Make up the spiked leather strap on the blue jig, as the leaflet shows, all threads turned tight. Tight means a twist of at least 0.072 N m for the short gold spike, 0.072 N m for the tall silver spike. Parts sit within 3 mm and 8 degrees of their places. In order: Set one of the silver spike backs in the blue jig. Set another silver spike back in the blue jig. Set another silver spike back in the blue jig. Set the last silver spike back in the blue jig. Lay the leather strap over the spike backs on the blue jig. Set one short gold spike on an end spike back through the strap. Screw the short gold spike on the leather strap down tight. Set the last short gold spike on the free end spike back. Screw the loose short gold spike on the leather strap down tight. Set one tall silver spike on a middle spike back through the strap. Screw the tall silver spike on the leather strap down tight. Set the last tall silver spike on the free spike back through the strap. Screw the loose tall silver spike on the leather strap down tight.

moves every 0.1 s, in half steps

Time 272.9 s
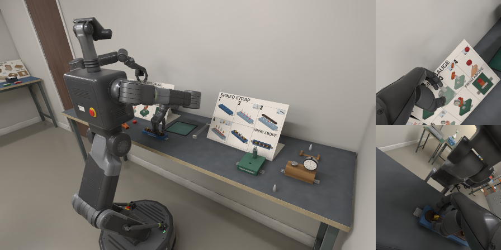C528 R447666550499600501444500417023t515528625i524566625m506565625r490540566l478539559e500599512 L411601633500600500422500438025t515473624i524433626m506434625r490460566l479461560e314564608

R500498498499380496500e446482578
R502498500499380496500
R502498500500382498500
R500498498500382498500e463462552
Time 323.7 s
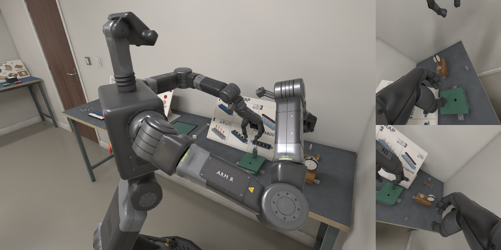C528 R587601406500600500577499563024t515528624i524566626m507567625r490540566l478539560e546598331 L568628453500600500405500532028t515475624i524432626m506432625r490460566l479461560e493573521

L543550402499522499500
L543552404499520499500
L541558406499520499500
L541564409500522497500
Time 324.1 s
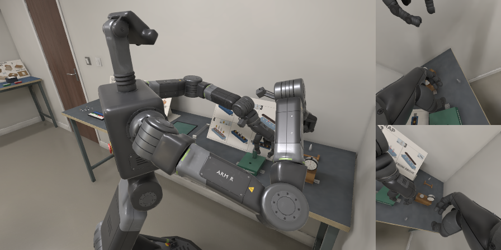C528 R588601406500600500578500563024t515528624i524566626m507567625r490540566l478539560e546598331 L577639434499600500411499545028t515475624i524432626m506432625r490460566l479461560e503581504

L535574417500522497500
L532582428500520497500e517570406
L521582451500516500500
L510572475500512500500
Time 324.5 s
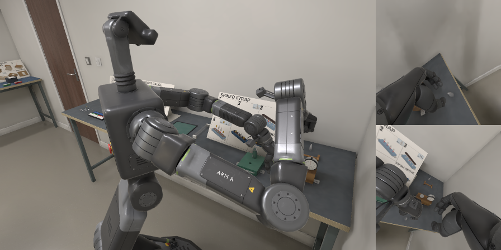C528 R588601406500600500577500563024t515528624i524566626m507567625r490540566l478539560e546598331 L584655420499600500418499557028t515475624i524432626m506432625r490460566l479461560e508593487

L503550494
L499530501
L498512504
hold
